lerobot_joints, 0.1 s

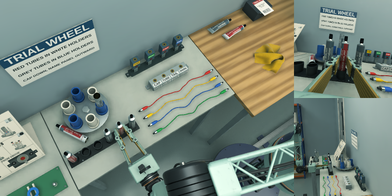R joints -73 80 101 73 -90 1, 571 652 958, 100 0 0, 0 -100 0, 29. Torso joints 333. Base. Camera 263 751 2099, 31 -24 -92, -53 -85 4
{"j1.pos": -72.8, "j2.pos": 80.0, "j3.pos": 101.0, "j4.pos": 73.0, "j5.pos": -90.3, "j6.pos": 0.9, "grip.pos": 17, "t1.pos": 332.6, "forward.pos": 0.0, "left.pos": 0.0, "turn_left.pos": 0.0}

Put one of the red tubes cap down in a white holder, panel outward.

{"j1.pos": -72.8, "j2.pos": 78.3, "j3.pos": 102.5, "j4.pos": 73.0, "j5.pos": -90.2, "j6.pos": 0.7, "grip.pos": 16, "t1.pos": 332.6, "forward.pos": 0.0, "left.pos": 0.0, "turn_left.pos": 0.0}
